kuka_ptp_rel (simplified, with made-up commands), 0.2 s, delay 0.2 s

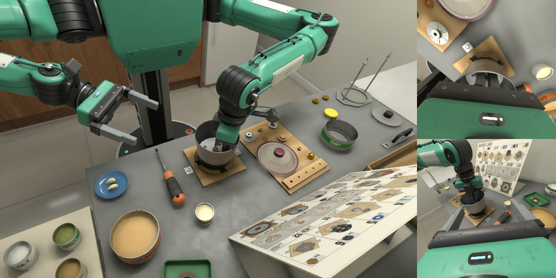R joints 128 72 -136 139 3 -13 -89, 507 -168 183, 63 73 -26, 76 -65 0, 110. L joints 93 21 -91 94 92 -89 -62, 581 25 63, 0 0 -100, 70 -71 0, 8. Torso joints 540. Base. Camera 906 -230 550, -58 35 -74, 46 89 6

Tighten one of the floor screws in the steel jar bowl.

L: PTP_REL {A1 -0.02, A2 -0.01, A3 0.01, A4 0.03, A5 -0.02, A6 -0.02, A7 -0.50}
L: GRIP(22.7)
